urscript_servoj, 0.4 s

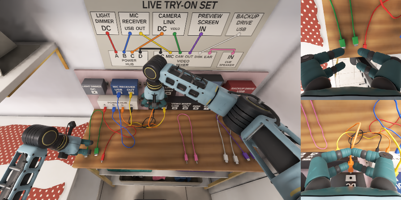R joints 70 11 -71 76 65 -98 -30, 516 -15 189, 4 0 -100, 2 100 0, 0, tips 19 -5 109, 19 6 109, -19 11 108, -19 -12 108. L joints -21 30 11 128 40 -96 101, 348 303 82, 17 -16 -97, -3 -99 16, 24, tips 19 21 110, 19 -20 109, -19 -20 109, -19 20 109. Torso joints 833. Base. Head 0 49. Camera 132 2 670, 66 0 -75, 0 -100 0
servoj([1.2175, 0.1982, -1.2395, 1.3315, 1.1323, -1.7023, -0.5158]) # right
rq_move(255) # right
set_thumb([0.019, -0.005, 0.109]) # right
set_index([0.019, 0.006, 0.109]) # right
set_middle([-0.019, 0.011, 0.108]) # right
set_ring([-0.019, -0.012, 0.108]) # right
servoj([-0.3600, 0.5217, 0.1849, 2.2309, 0.7037, -1.6682, 1.7671]) # left
rq_move(199) # left
set_thumb([0.019, 0.021, 0.110]) # left
set_index([0.019, -0.020, 0.109]) # left
set_middle([-0.019, -0.020, 0.109]) # left
set_ring([-0.019, 0.020, 0.109]) # left
set_torso([0.833])
set_base([0.000, 0.000, 0.0000])
set_head([0.0014, 0.8478])

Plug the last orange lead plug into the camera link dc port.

servoj([1.2223, 0.1918, -1.2397, 1.3110, 1.1251, -1.6928, -0.5287]) # right
set_thumb([0.019, 0.005, 0.100]) # right
set_index([0.019, -0.009, 0.095]) # right
set_middle([-0.019, -0.003, 0.097]) # right
set_ring([-0.019, 0.002, 0.097]) # right
set_thumb([0.019, 0.021, 0.109]) # left
set_base([0.000, 0.000, -0.0002])
